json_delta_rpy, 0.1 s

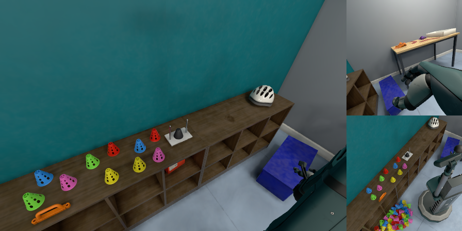R 415 -377 210, 80 -11 -59, -13 -99 0, 46, tips 15 16 124, 21 77 125, 4 78 125. Base. Camera 25 177 834, 76 4 -65, 5 -100 0

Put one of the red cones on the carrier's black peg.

{"base": {"forward": 5.4, "left": 0.1, "turn_left": 2.6}}
